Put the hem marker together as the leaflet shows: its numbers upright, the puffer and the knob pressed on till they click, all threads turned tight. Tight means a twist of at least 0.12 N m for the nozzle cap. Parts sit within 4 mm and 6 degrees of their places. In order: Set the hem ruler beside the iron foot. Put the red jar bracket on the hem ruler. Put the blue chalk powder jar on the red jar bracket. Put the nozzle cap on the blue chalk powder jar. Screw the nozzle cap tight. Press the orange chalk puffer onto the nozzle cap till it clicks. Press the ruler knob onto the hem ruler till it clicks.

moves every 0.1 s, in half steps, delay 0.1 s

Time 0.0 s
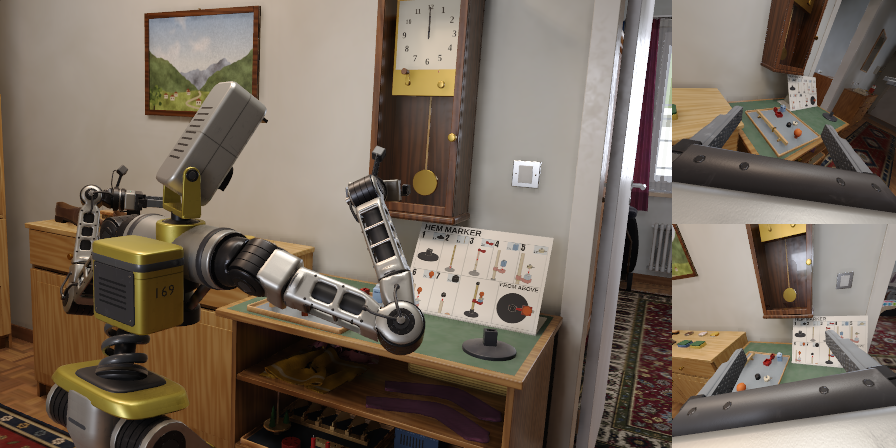C510 R525545607524507597597488477110e529598512 L378569688595507532532496405110e331630637

hold
B500500502
B501500508
B502500516
B503500524
R499500502 L498500499 B504500532
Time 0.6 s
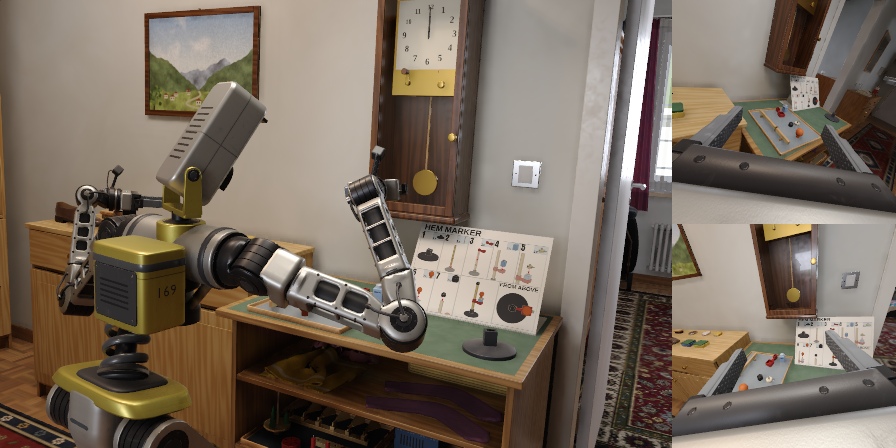C510 R524545612521507598597488480110e530598516 L374569687593507535535496407110e329630636

B504500539
B505500546
B506500552
B507501558
B507501564
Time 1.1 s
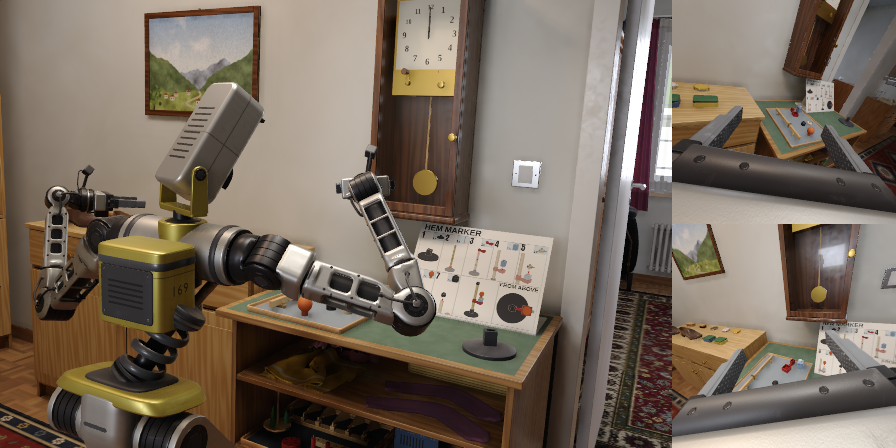C510 R514545633504507600599488497110e537597537 L354569681586507550551496414110e320630624

R498500501 L498500499 B507501569
B508500572
B509500575
B509501578
B509501581
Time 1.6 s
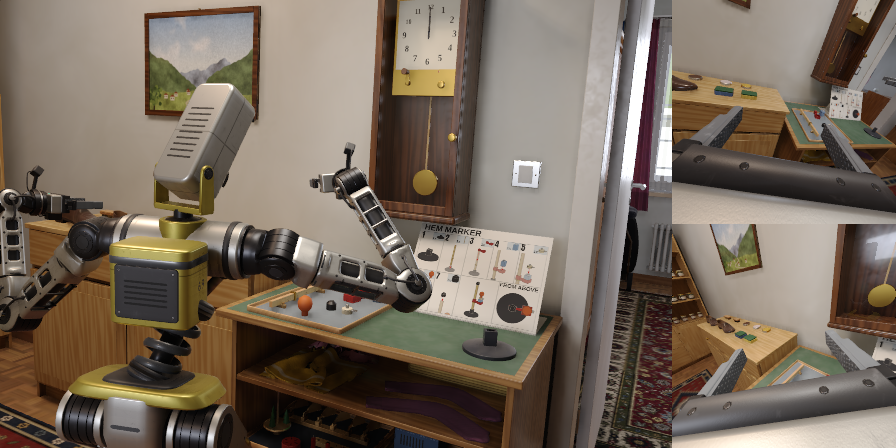C510 R492545663476507597596488524110e540597576 L325569666569507572572496431110e308630602

B509501582
L500500500 B509500582
B509500581
B509501580
B509501578
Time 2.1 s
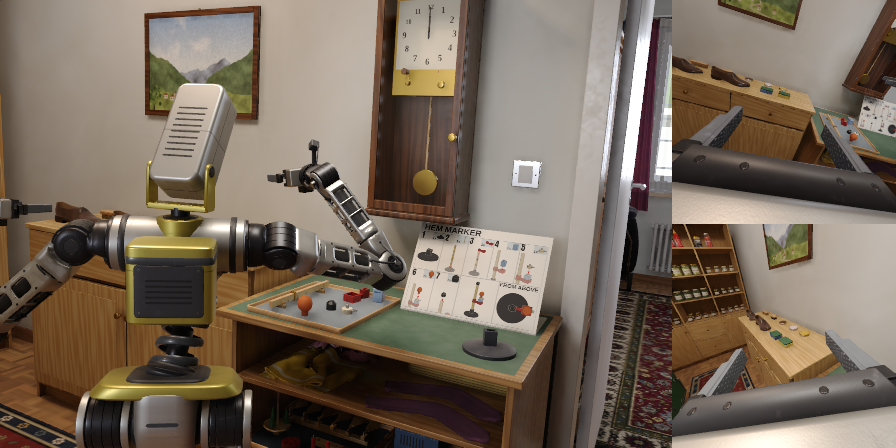C510 R458545688447507585584488553110e531597620 L298569639543507590590496457110e302630573

B508501575
B508500571
B508500567
B507500563
B506501557
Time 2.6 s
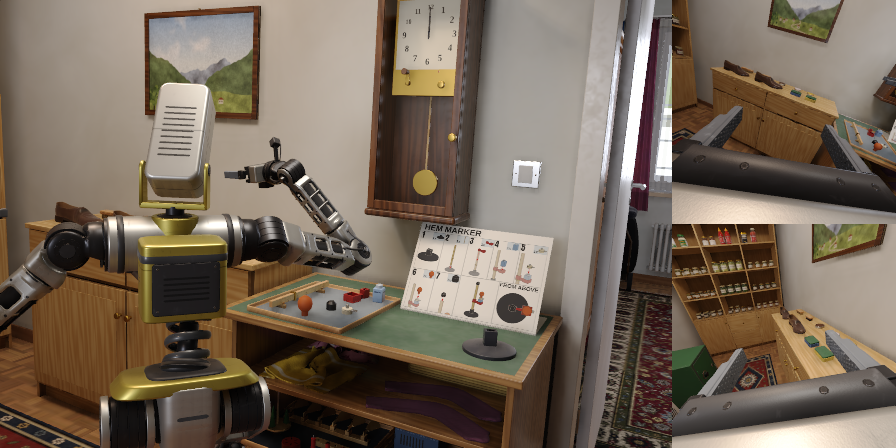C510 R423545701426507567566488574110e511597656 L283569609517507598598496483110e304630547

B506501551
R502500501 L501500502 B505500544
B504500537
B503500530
B503500522
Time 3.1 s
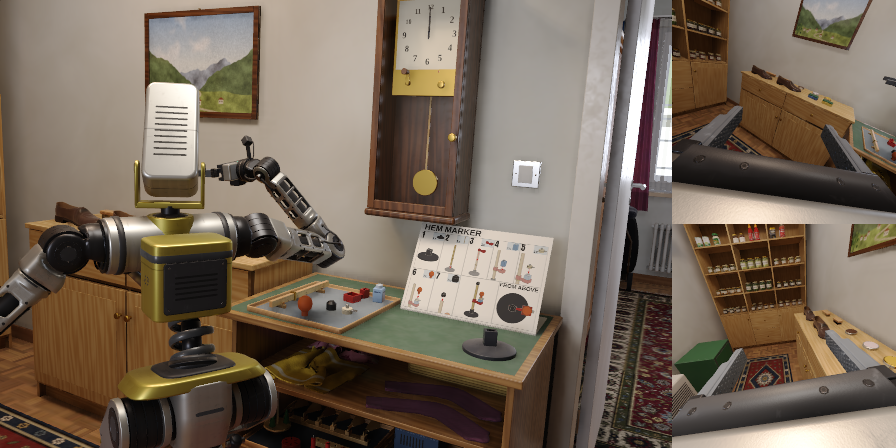C510 R400545703416507553552488584110e493597676 L278569589500507600600496500110e310630530

L499500502 B502500514
R502500501 B501500506
B500500499
B501500490
B503500482
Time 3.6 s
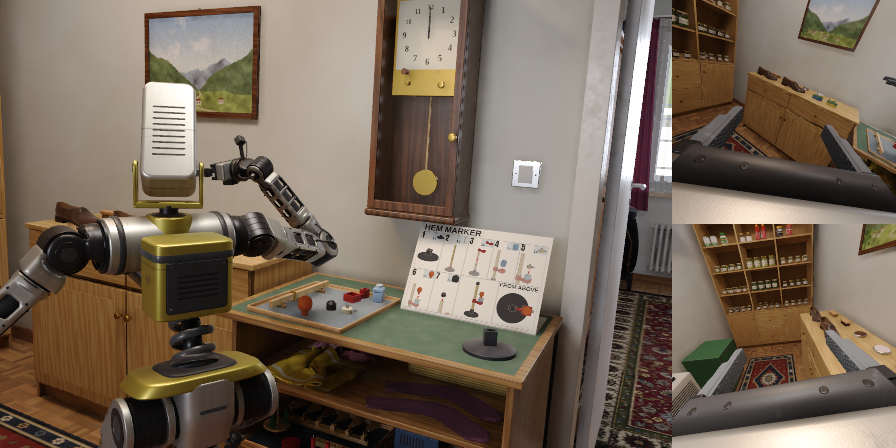C510 R396545704414507551550488586110e488598680 L277569586497507600600496503110e312630526

B505500474
R502500501 L501500502 B507500466
L501500502 B508500459
B509499452
B509499445
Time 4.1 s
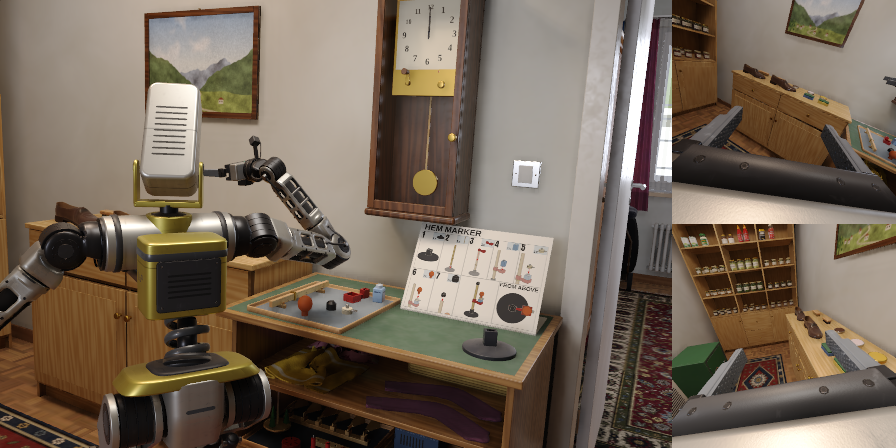C510 R410545707421507561560488579110e497598673 L277569605509507599600496491110e305630540

R502502501 L499500502 B510499439
B512500434
R500500500 B513500430
B513499426
B514499423
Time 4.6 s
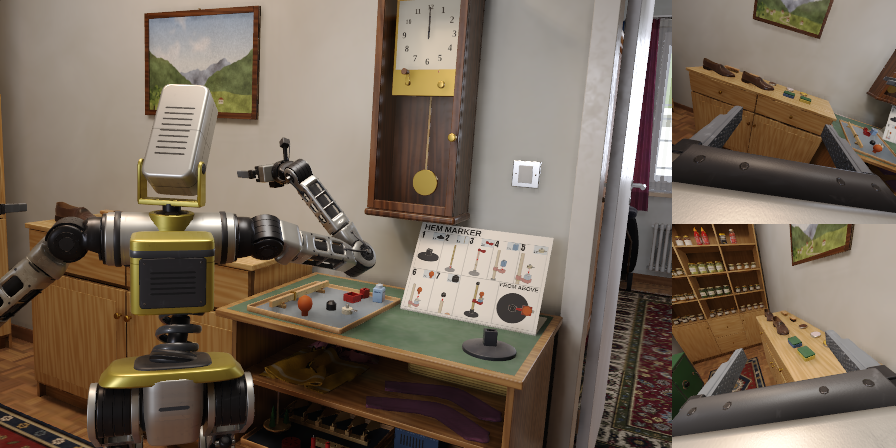C510 R439545708439507579578488562110e514598655 L284569643534507594594496467110e295630571

L502498501 B514499421
R500500500 B515499419
B515499418
B514499419
B514499420
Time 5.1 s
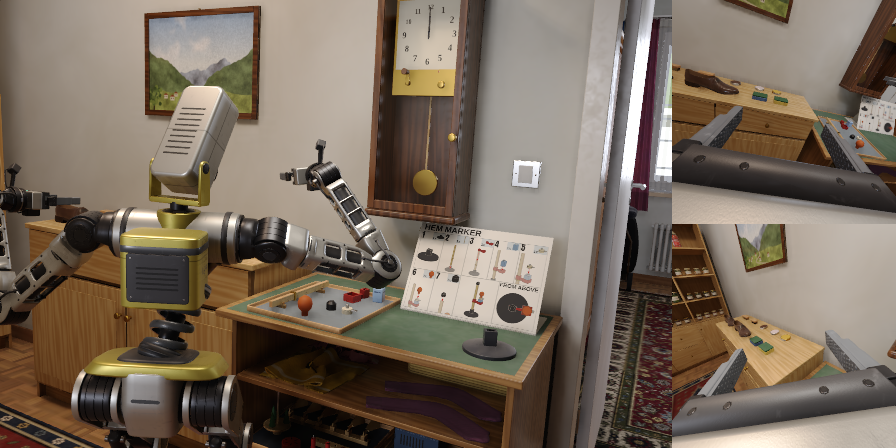C510 R474545700466507594593488535110e528598626 L307569685561507579579496439110e295629613

B514499422
B514499424
B513499428
B512499432
B511499437
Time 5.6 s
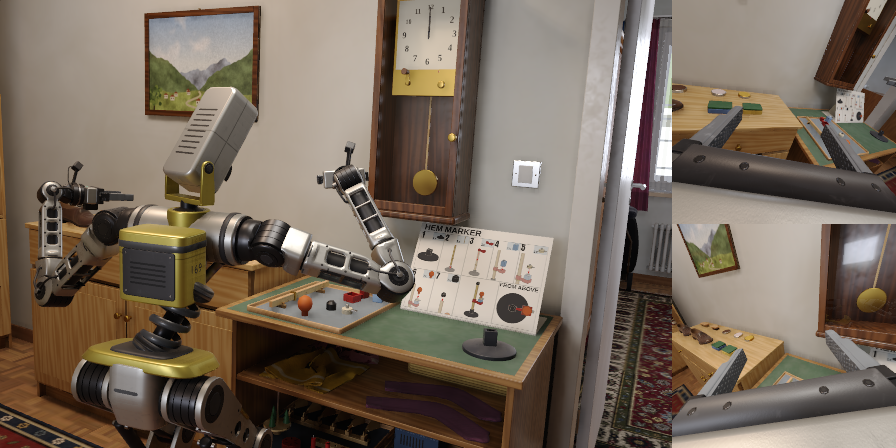C510 R502545683494507600599488507110e534598596 L338569717581507558559496419110e306629651

B510499443
B509500449
R499500502 L498500499 B508500455
B507500463
L498500499 B506500471
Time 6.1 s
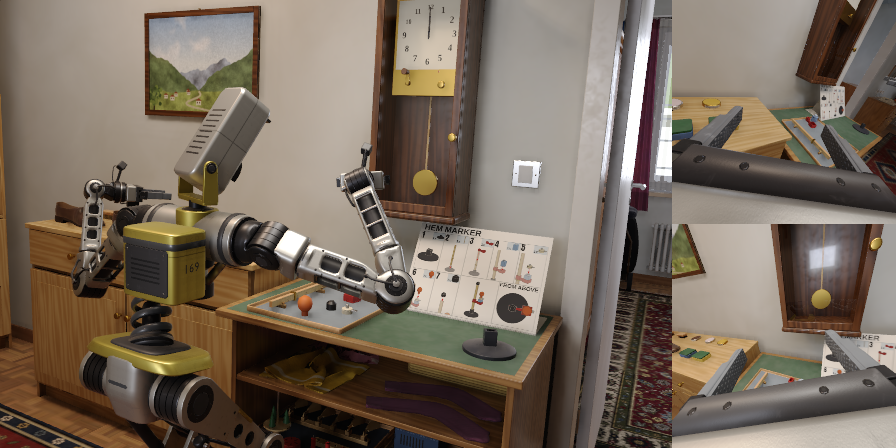C510 R519545666514507599598488487110e532598574 L364569732591507541541496409110e321629676

B504500478
B502500486
R498500501 L499500498 B501500494
hold
hold
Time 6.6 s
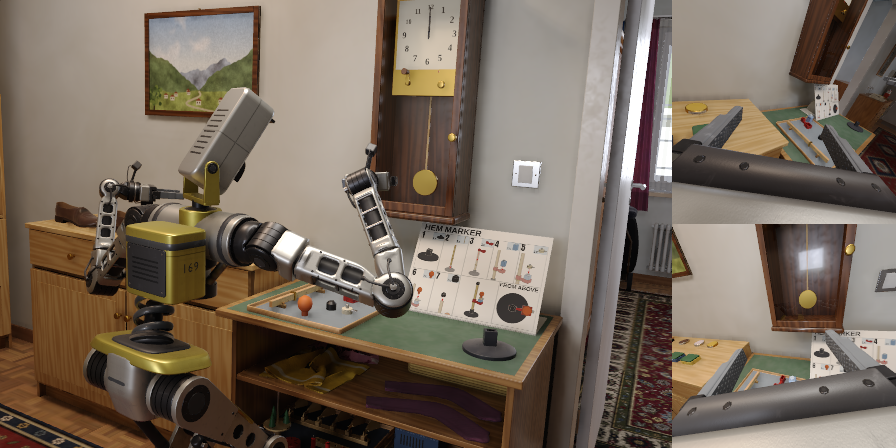C510 R523545661520507598597488481110e530598566 L372569736593507536536496407110e328630684

L500500500
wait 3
R503504505498498499500
R507512512494496500500e502506513
R513524520491494502500e502514523
R514534529487492501500e502516528
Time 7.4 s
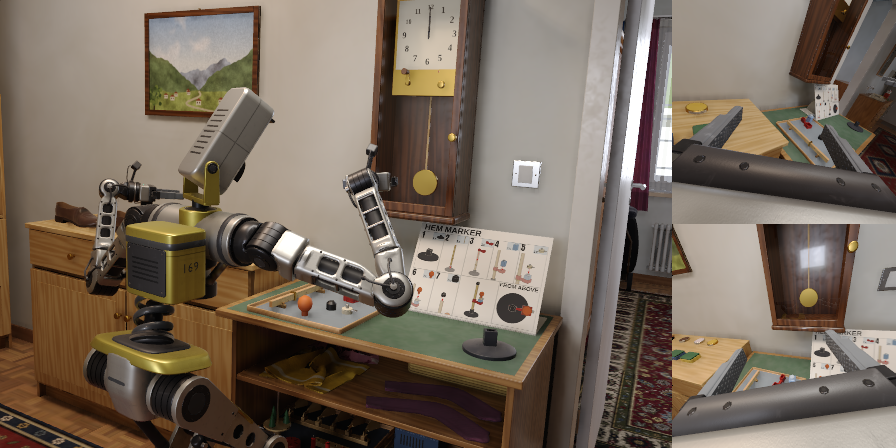C510 R523546663519509598598488483110e530598568 L372569736593507536536496407110e327630684

R514544539484488499500e503516534
R510556551478482498500e503518547
R503568561474476497500e502520551
R491578568473470494500e499518560
R476586576472462490500e497520568
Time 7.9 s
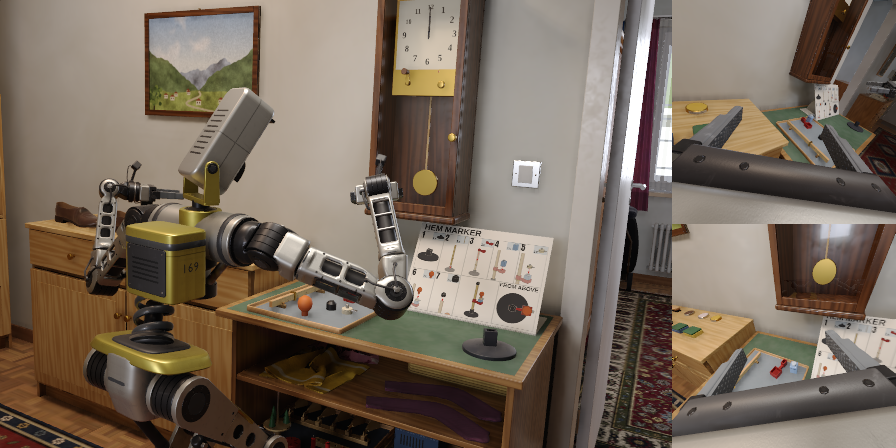C510 R526560675504527596599485500110e531603579 L372569736593507536536496407110e327630684

R457594583472452488500e494514577
R436598584471446483500
R419600579473438480500
R402600572475432478500
R390600562480426475500e477490595
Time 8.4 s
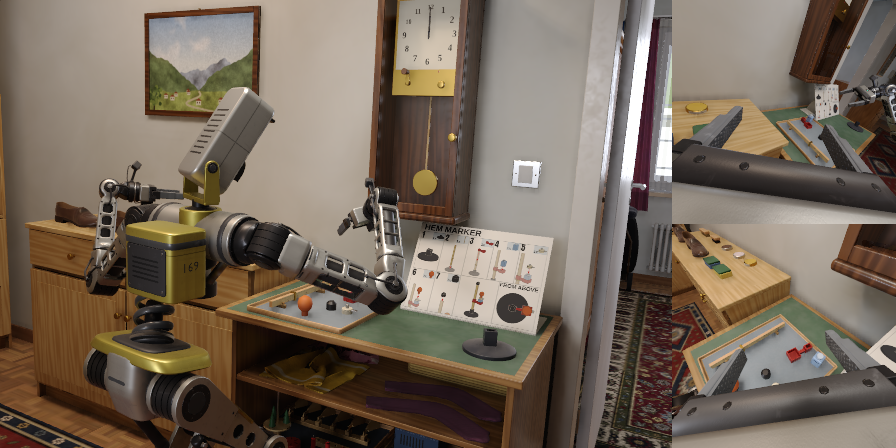C510 R512586697468553578584478550110e529606601 L372569736593507536536496407110e328629683

R386596550483422474500e473478592
R386590536484418475500e467470592
R390584520488418476500e459470590
R402578509490420476500e455466585
R415568498492422477500e452458580
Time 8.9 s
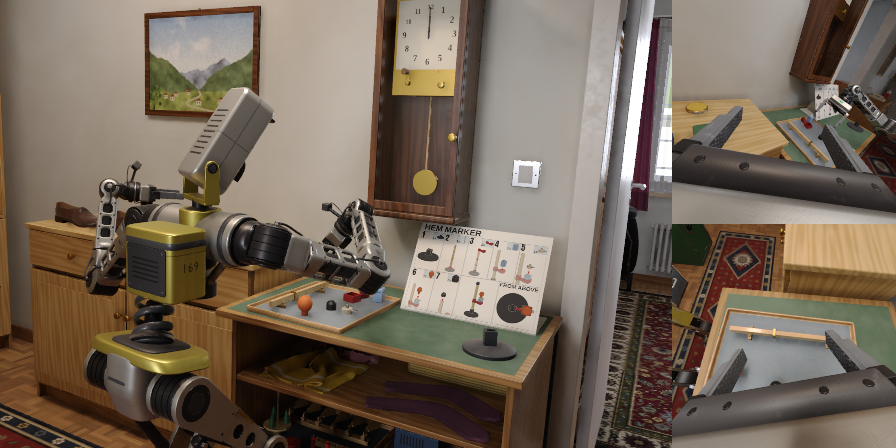C510 R481612709440574530521478595110e520600627 L372569736593507536536496407110e327630684

R431558493492426479500e446460572
R449550489493430481500e444460565
R463540489494436484500e447456553
R478528489496444486500e449460548
R488520490495450488500e449466539
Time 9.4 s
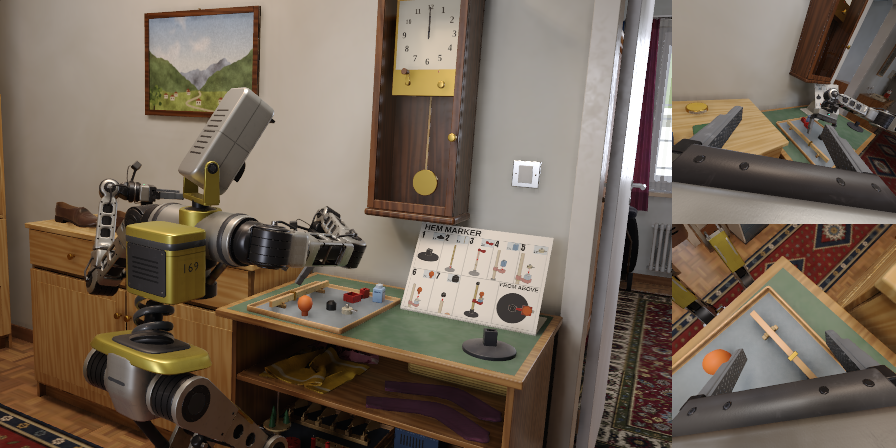C510 R464628708451586484451488586110e505589646 L372569736593507536536496407110e327630684

R494512492495456488500e454464530
R499504496497464489500e460468524
R502500499498470491500
R504498499498476493500e468480516
R504498499497482495500
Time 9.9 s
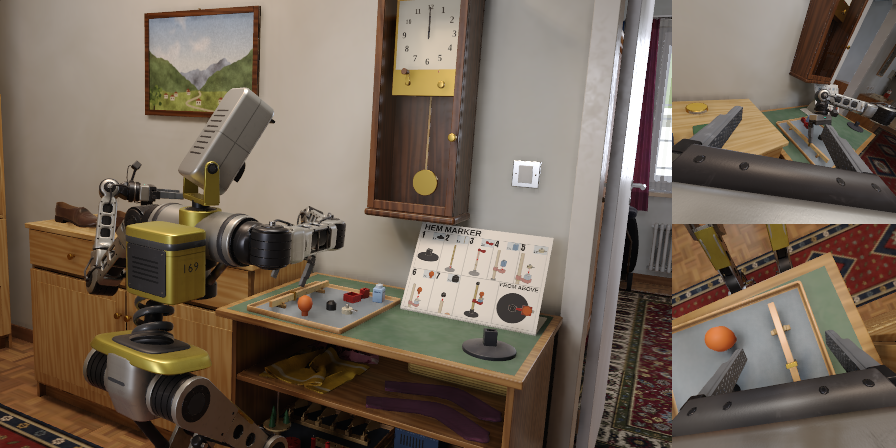C510 R462630706470589465421497561110e493581654 L372569736593507536536496407110e327630684

R504496501499488498500
R502498501501494498500
hold
R500500500500500500500
hold
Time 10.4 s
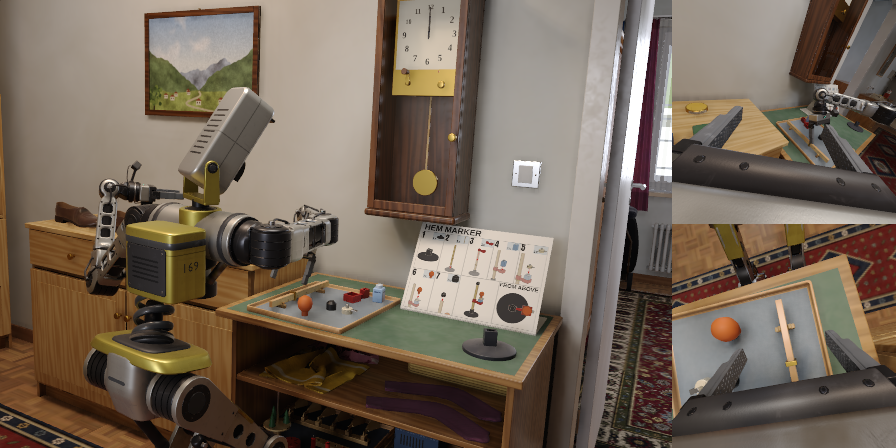C510 R463630706476589462415500553110e489579656 L372569736593507536536496407110e328630683

hold
R497522497500500500460
R494544492500500500460
R495552490500500500460
R495550490500500500462
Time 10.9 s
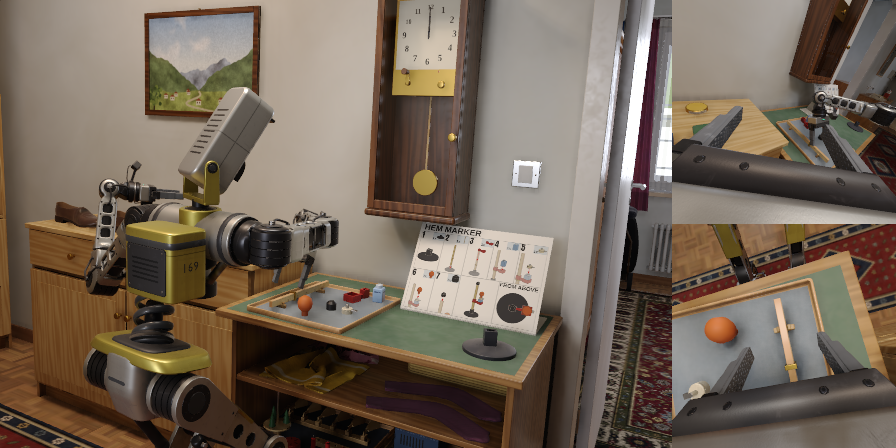C510 R462635705476589461415500553074e490581656 L372569736593507536536496407110e328630683

R494544492
R496534493
R499518496
hold
hold
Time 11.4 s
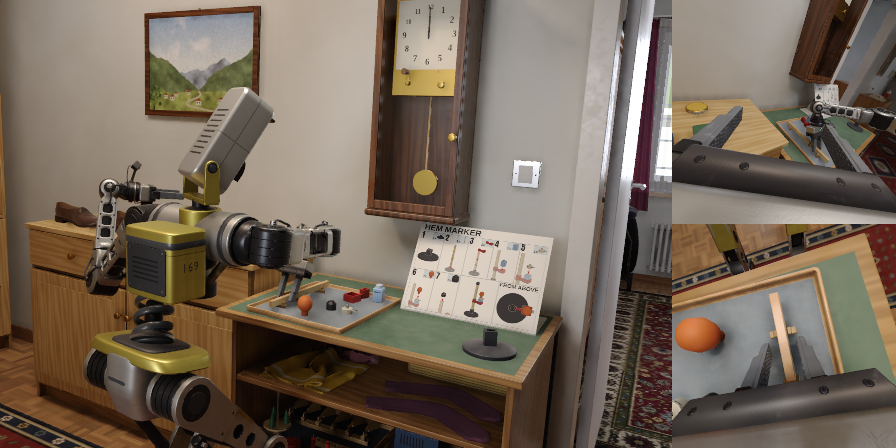C510 R461645703476589461415500553036e491587655 L372569736593507536536496407110e328630683

R500500500500500500464
hold
hold
R500500500
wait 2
R500470500
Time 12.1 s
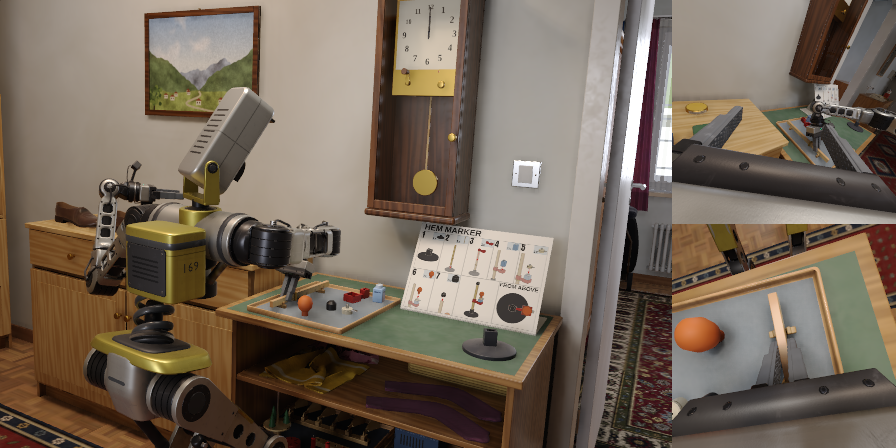C510 R461645703476589461415500553011e491587655 L372569736593507536536496407110e328630683

R500438500500502500500
R509414496503502497500e523448494
R524410488504504493500e536440483
R553428474506510485500e561446463
R578456460511514478500
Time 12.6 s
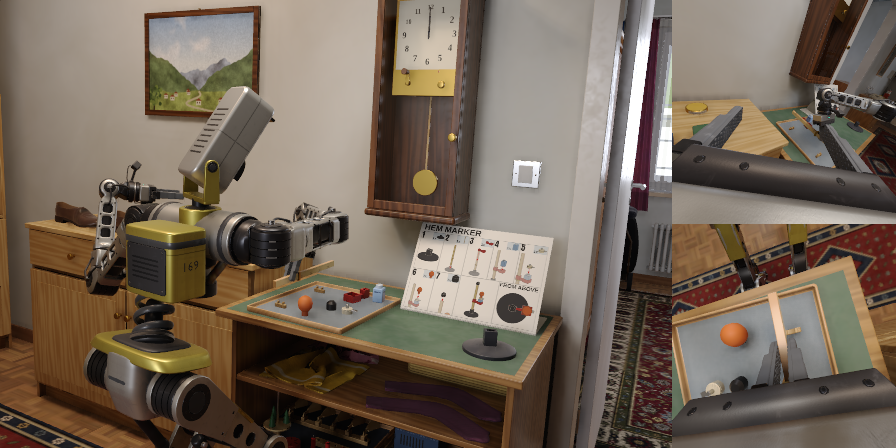C510 R465626701479591464417502555011e496577653 L372569736593507536536496407110e328629683

R593474452512516472500
R597478451513516470500
R597480451513518470500
R597480451513518470500
R599480452513516470500
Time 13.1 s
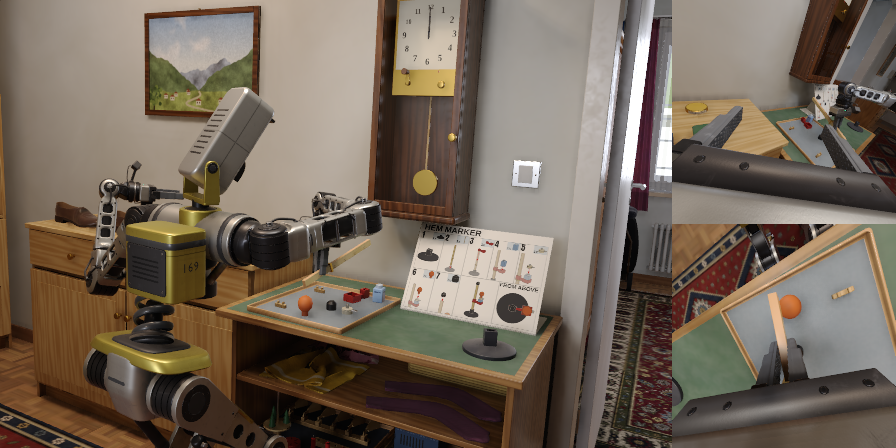C510 R491619688499598478429515569011e517566635 L372569736593507536536496407110e328630684

R600480450512516472500
R598478449512518472500e537476421
R598478449513518470500e530478423
R597480451513516468500e526484424
R598484449513516470500
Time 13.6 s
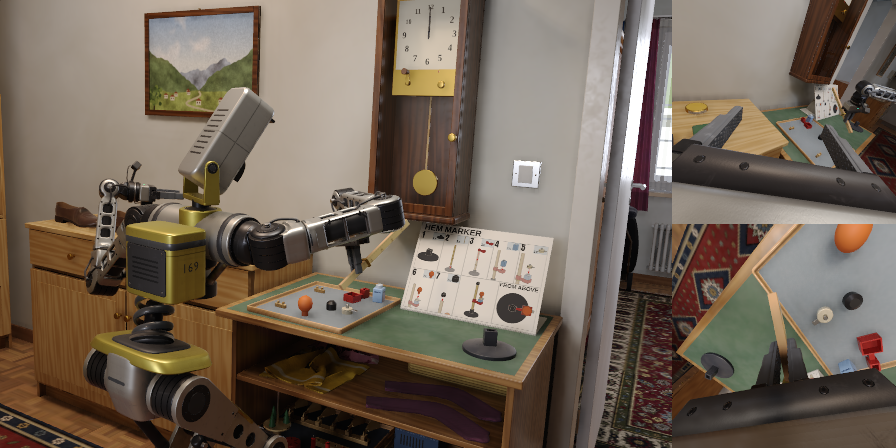C510 R518613674524597489447522582011e528560614 L372569736593507536536496407110e328630684

R598488449515518471500
R600492450515518471500
R600498448513516470500
R599500447513516470500
R599504447513518470500
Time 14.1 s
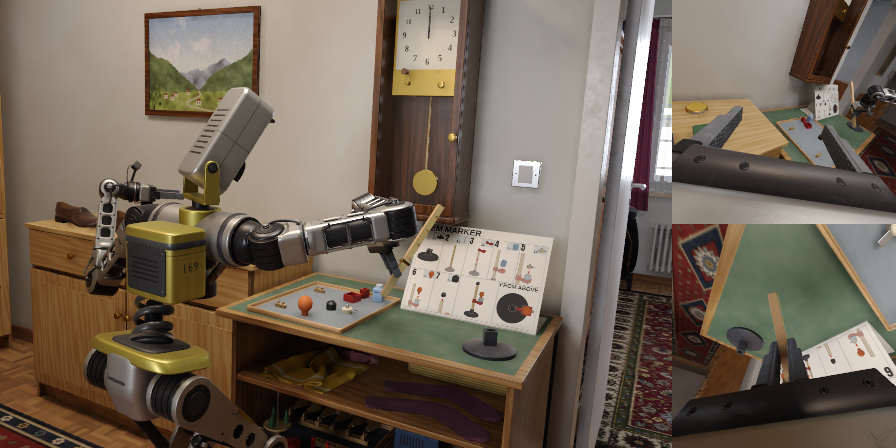C510 R546611660548588496467523592011e534561594 L372569736593507536536496407110e328630684

R599506447513518470500
R597508447513518470500e500520442
R597508447515516469500e497520445
R599508447515516469500e496522449
R597508445515516471500e494520455
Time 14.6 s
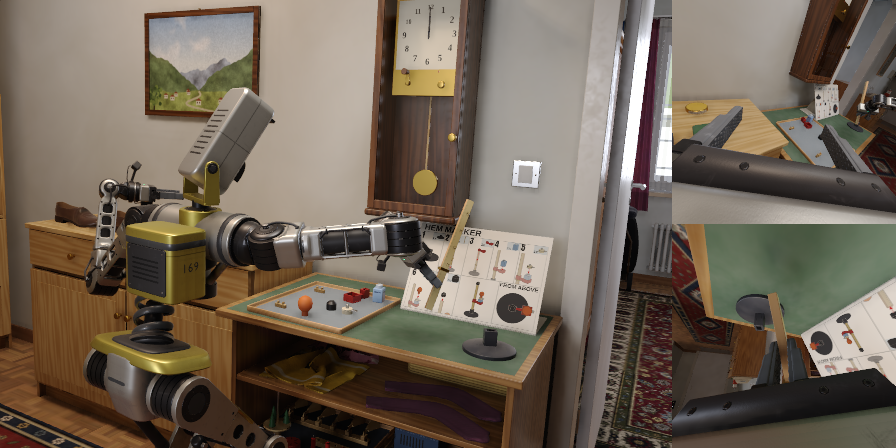C510 R573613645570571496489516598011e534567577 L372569736593507536536496407110e327630684

R597508445515518471500
R594506448513518470500
R582506453512514474500
R570504460511512478500
R553504467509510484500
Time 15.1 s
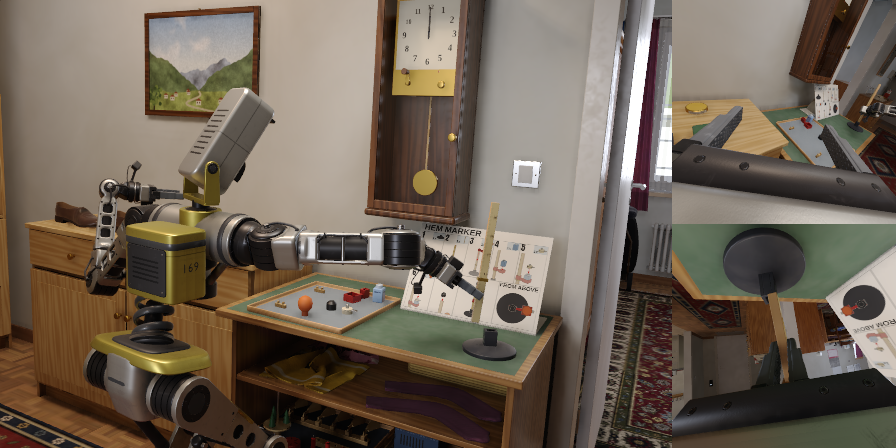C510 R598615631585552492507504600011e533572567 L372569736593507536536496407110e327630684

R537504480505506489500
R520502489502502492500
R507500496501502496500
hold
hold
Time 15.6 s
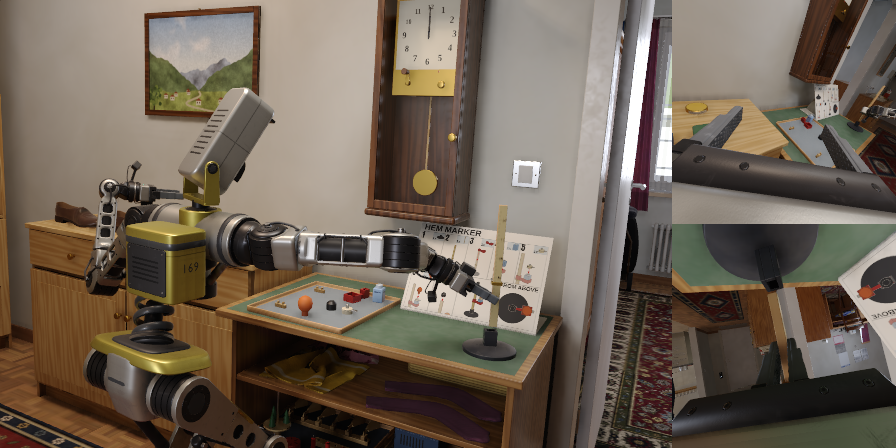C510 R605616627589545490511500599011e533574566 L372569736593507536536496407110e327630684

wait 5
R497506503500498500500
R496514505499494502500
R497518503
R498516501
R499516502
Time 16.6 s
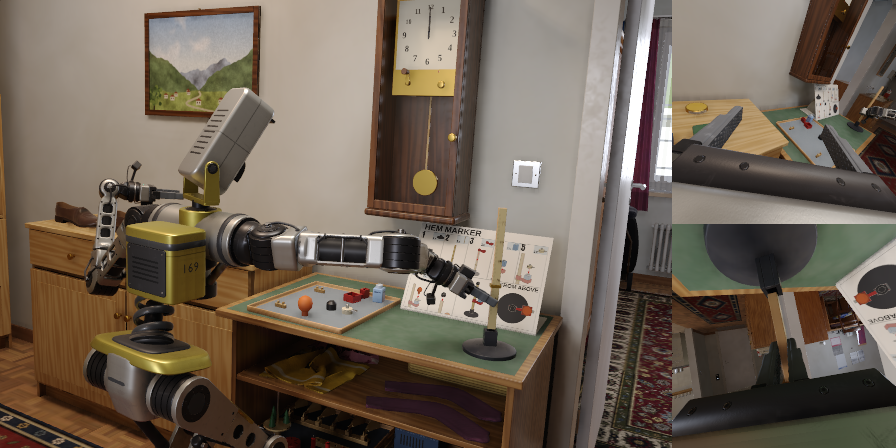C510 R604618628588546492509500600011e533575566 L372569736593507536536496407110e327630684

R500518500
R500512500
R500504500
hold
hold
R500512500
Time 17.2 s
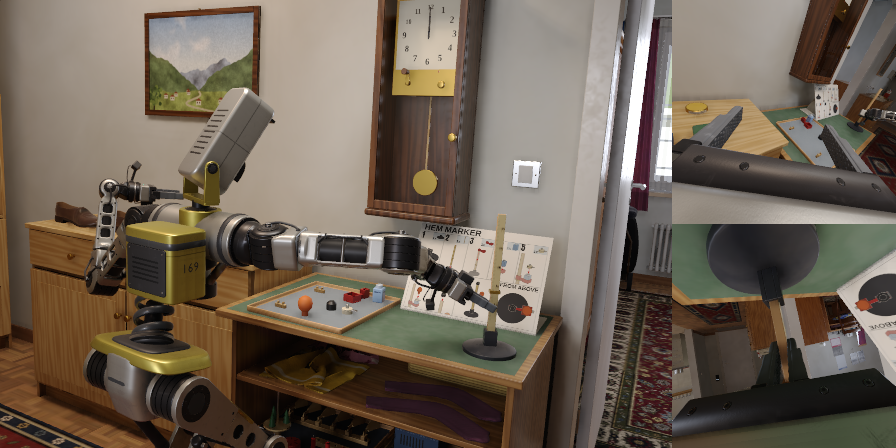C510 R604622628588546492509500600011e533575567 L372569736593507536536496407110e327630684

R500522500
R500526500
R500524500
R500520500
R500514500
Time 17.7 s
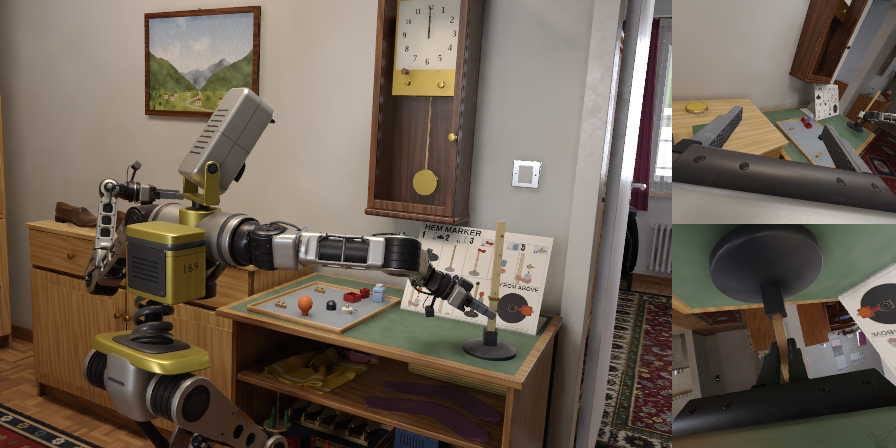C510 R604627628588546492509500600011e533576568 L372569736593507536536496407110e327630684

R500508500
hold
hold
R500500500500500500540
R500500500500500500540
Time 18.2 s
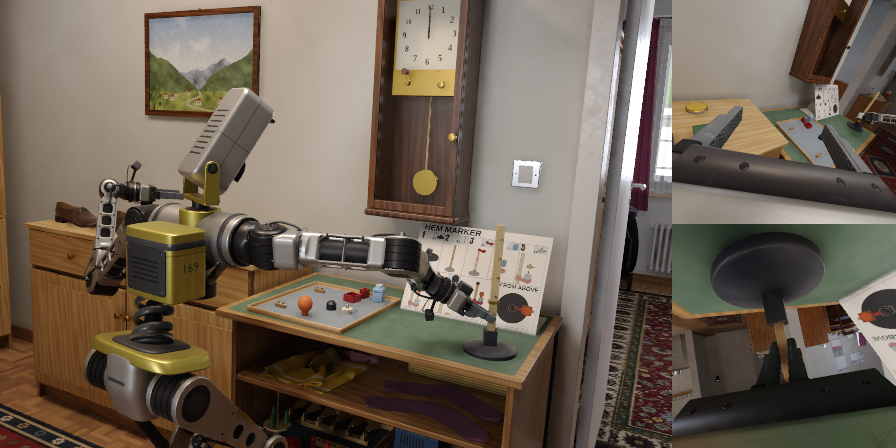C510 R604629628588546492509500600011e534577569 L372569736593507536536496407110e327630684

R500500500500500500533
hold
hold
hold
hold
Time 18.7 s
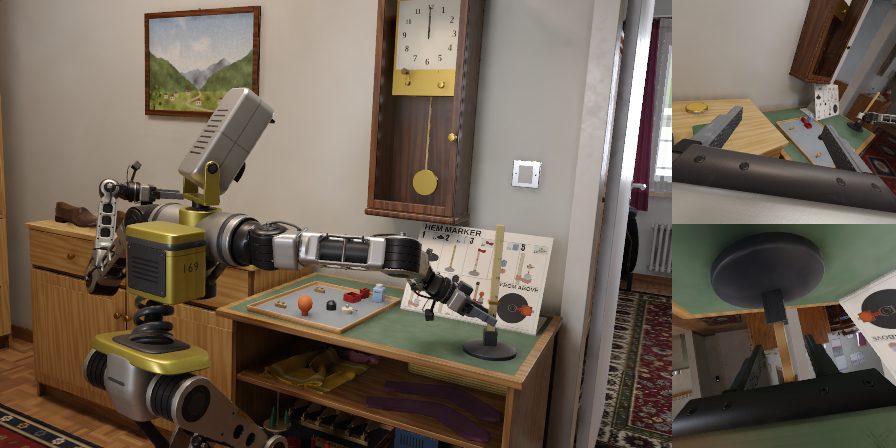C510 R604629628588546492509500600056e534577569 L372569736593507536536496407110e327630684

hold
hold
hold
R474488503502500501504
R448476508504502501500
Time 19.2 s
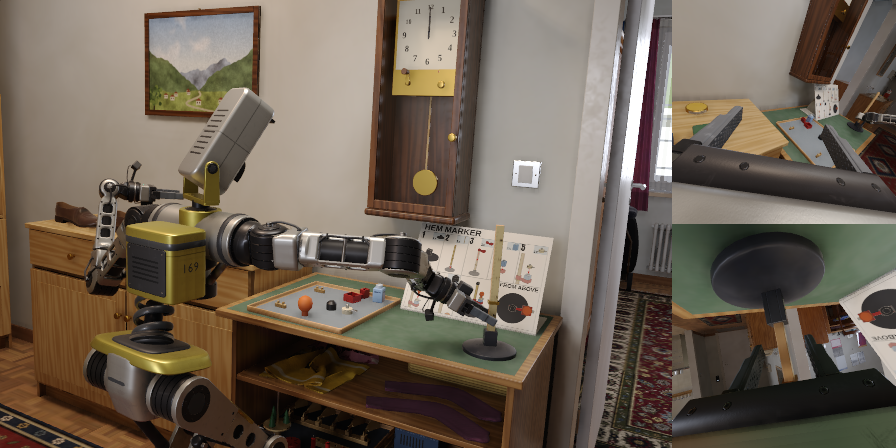C510 R603629628588546492509500600057e534577569 L372569736593507536536496407110e327630684

R438476521512512503500
R437488538519520507500e508488536
R443498546524522509500e510488551
R452502544526524510500e508488550
R458506546526524512500e507496554
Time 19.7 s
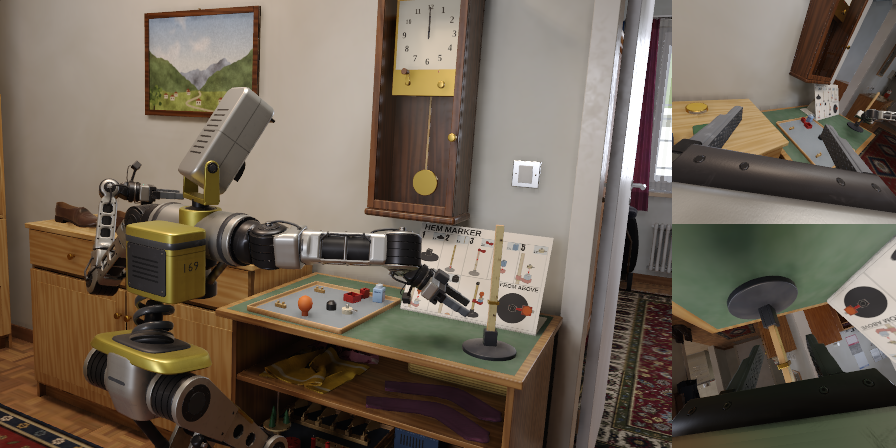C510 R587625636584552488523485596060e534575573 L372569736593507536536496407110e328629683

R459504547526524510500
R460506545524524509500
R460508545524524511500
R459508547526524512500
R458506546526524510500
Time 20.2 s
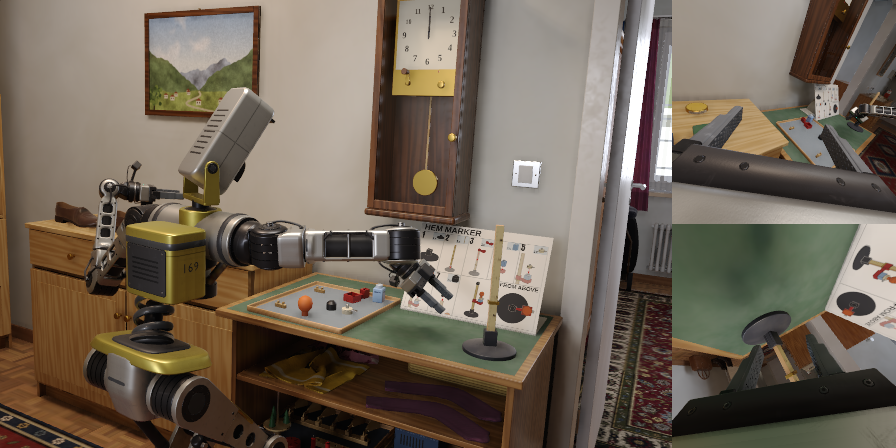C510 R576626649575564483547467582060e536574587 L372569736593507536536496407110e327630684

R459506547526524510500
R459506547526524510500
R459506547526524510500
R459504548526524510500
R457506548526524512500
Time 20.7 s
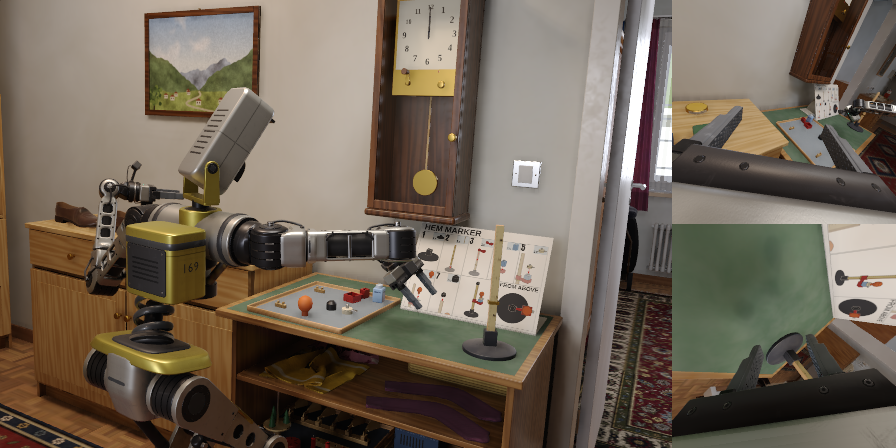C510 R565628662565575484567454558060e535576598 L372569736593507536536496407110e327630684

R459506547526524512500
R459506547526524510500
R459506548526524510500
R458504550526522510500
R459504548524522509500e490502535
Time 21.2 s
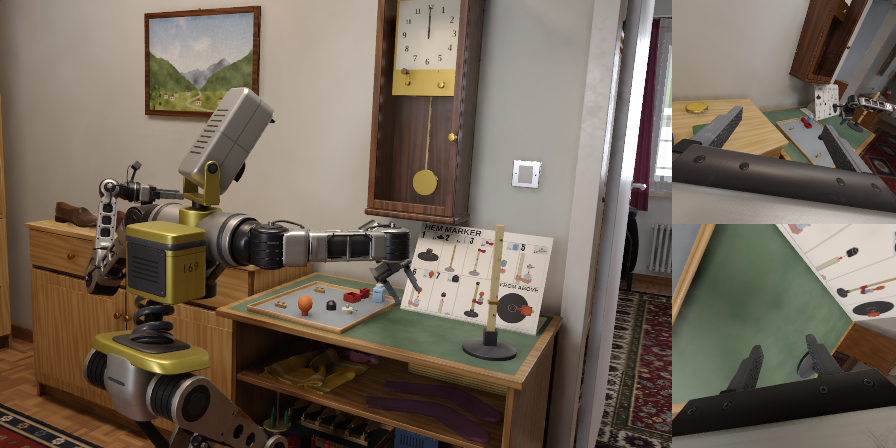C510 R553630675554584490582451528060e533578608 L372569736593507536536496407110e327630684

R459506548524524509500
R461504549526524510500
R461504549526524510500
R458504550526524510500
R458504550526524510500
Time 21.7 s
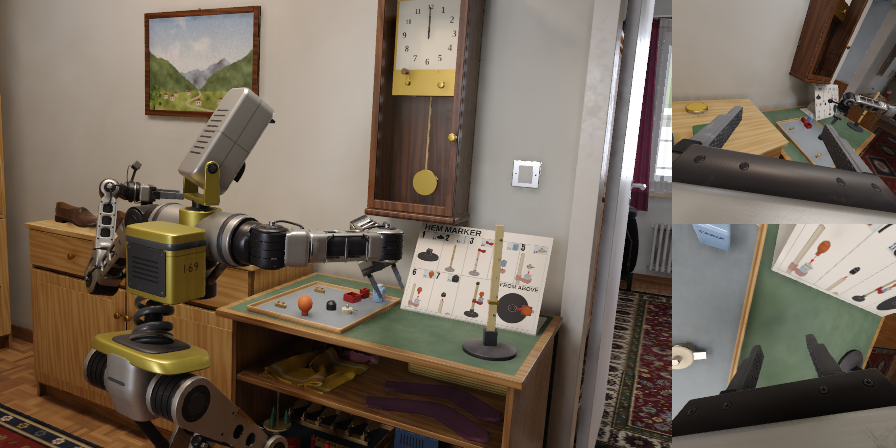C510 R542631689545590500589456497060e530580617 L372569736593507536536496407110e327630684

R459504548526524510500
R461504549526524510500
R460504551526522510500
R460502551526522510500
R461502549526524510500
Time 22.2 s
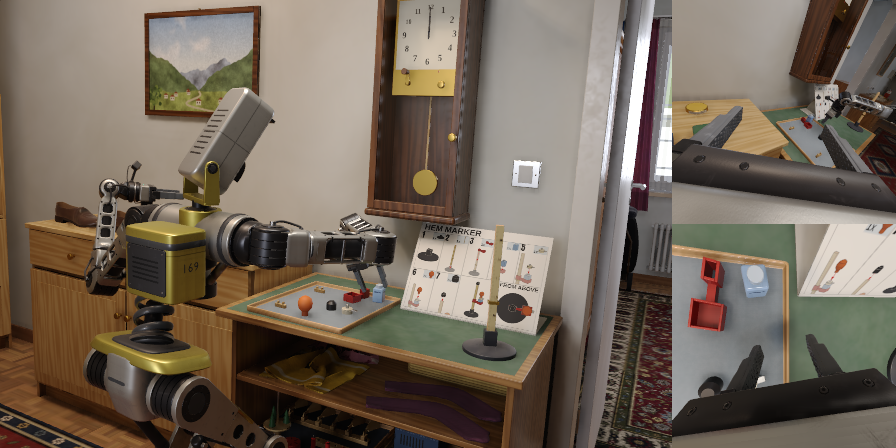C510 R530632703537592514589469466060e526583624 L372569736593507536536496407110e327630684

R461504549526524510500
R460502551526524510500
R463502550526524510500
R463502548526522510500
R464502546524520509500
